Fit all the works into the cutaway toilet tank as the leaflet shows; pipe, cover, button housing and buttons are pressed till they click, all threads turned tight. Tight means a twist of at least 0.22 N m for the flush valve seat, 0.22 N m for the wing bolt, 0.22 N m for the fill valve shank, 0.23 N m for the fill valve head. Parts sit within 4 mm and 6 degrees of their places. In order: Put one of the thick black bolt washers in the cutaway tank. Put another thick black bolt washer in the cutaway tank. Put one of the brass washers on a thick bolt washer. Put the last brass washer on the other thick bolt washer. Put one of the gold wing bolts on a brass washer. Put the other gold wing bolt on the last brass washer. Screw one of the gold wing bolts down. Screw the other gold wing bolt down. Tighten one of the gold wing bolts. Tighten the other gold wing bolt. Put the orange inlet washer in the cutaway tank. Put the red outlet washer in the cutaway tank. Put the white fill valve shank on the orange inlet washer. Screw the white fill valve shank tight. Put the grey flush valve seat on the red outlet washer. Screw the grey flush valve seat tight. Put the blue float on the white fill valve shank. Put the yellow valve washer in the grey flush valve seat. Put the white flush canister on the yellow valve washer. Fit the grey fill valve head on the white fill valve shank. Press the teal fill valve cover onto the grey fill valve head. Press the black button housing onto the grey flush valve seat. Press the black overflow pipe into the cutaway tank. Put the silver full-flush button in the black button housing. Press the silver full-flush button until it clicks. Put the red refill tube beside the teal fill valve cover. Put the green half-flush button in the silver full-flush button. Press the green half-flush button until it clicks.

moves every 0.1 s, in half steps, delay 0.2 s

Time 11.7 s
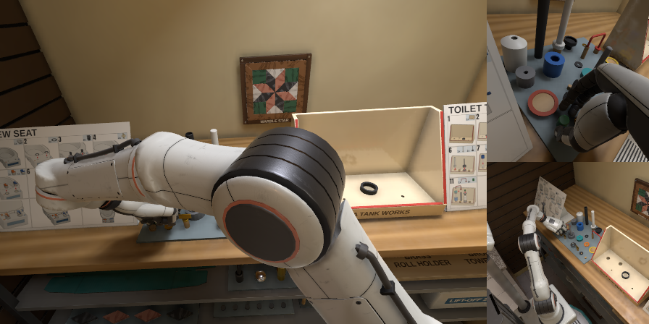C534 R432624374483595525585501553027t522542677i534591678m509591678r486557594l469556585e507539293

Rt500507500i500494500m500494500
Rt500508499i500494500m500494500
Rt499510499i500494500m500494500
Rt499506498i500498499m500499499
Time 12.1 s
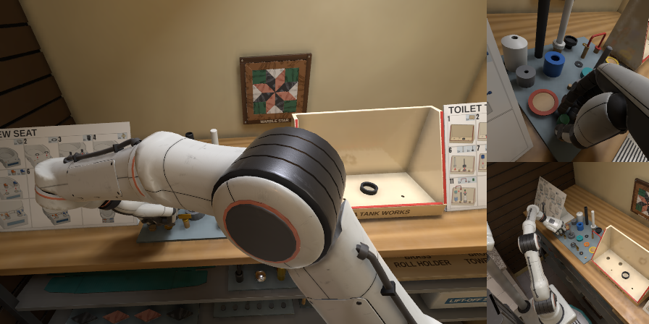C534 R432624373483595525585501553016t522545678i534583679m509583678r486557594l469556585e507539293

Rt500509497i499497498m500498498r500500499l501500499
Rt500513496i499495498m500496498r500500496l501500496
Rt501515496i499494498m500495498
Rr500500496l501501496
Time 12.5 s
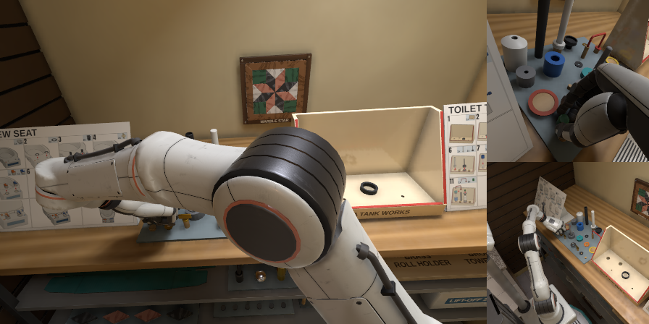C534 R432624373483595525585501553014t522546678i534582678m509581678r486557593l470556584e507539293

Rr500500496l501501496
Rt500514496i498494498r500501496
Rr500501496l500501497
R504508502r500501496l500501497
